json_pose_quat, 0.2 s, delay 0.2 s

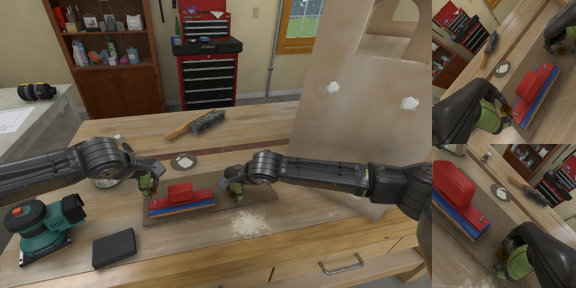R 534 -163 27, 0 2 -100, 97 23 1, 27, tips 15 18 124, 15 75 126, 6 43 74, -10 41 66, -21 39 60. L 533 75 105, -1 1 -100, -92 40 1, 12, tips 15 -27 124, 15 -64 125, 6 -45 63, -10 -43 56, -22 -42 51. Base. Head -12 36. Camera 108 -18 552, 79 -17 -59, -21 -98 0
{"right": {"position": [0.534, -0.163, 0.027], "rotation": [0.004, -0.619, -0.786, -0.008], "gripper": 0.027, "thumb": [0.015, 0.018, 0.124], "index": [0.015, 0.075, 0.126], "middle": [0.006, 0.043, 0.074], "ring": [-0.010, 0.041, 0.066], "little": [-0.021, 0.039, 0.060]}, "left": {"position": [0.533, 0.075, 0.105], "rotation": [0.002, 0.549, -0.836, -0.005], "gripper": 0.012, "thumb": [0.015, -0.027, 0.124], "index": [0.015, -0.064, 0.125], "middle": [0.006, -0.045, 0.063], "ring": [-0.010, -0.043, 0.056], "little": [-0.022, -0.042, 0.051]}, "base": [0.000, 0.000, 0.000], "head": [-0.209, 0.630]}

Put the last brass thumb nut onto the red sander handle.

{"right": {"position": [0.534, -0.164, 0.029], "rotation": [0.004, -0.619, -0.785, -0.006], "gripper": 0.018, "thumb": [0.016, 0.024, 0.124], "index": [0.015, 0.070, 0.126], "middle": [0.006, 0.043, 0.075], "ring": [-0.010, 0.041, 0.067], "little": [-0.022, 0.039, 0.060]}, "left": {"gripper": 0.000, "thumb": [0.016, -0.043, 0.120], "index": [0.017, -0.051, 0.121], "ring": [-0.011, -0.042, 0.056]}}
